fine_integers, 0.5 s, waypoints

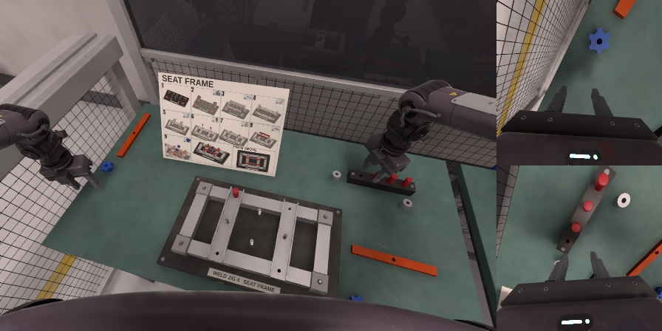R 545 -358 88, 0 0 -100, -92 -40 0, 42. L 486 537 45, 1 0 -100, 22 -97 0, 47. Base. Head 3 56. Camera 128 4 714, 56 2 -83, 4 -100 0
54453,-35834,8828,-26249,17237,3,4234,48557,53716,4537,-31209,-3537,-135,4747,0,0,0,447,9710

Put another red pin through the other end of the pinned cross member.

56100,-45198,8120,-25460,18510,34,4234,48572,53691,4557,-31211,-3539,-133,4747,8,-7,5,441,9711
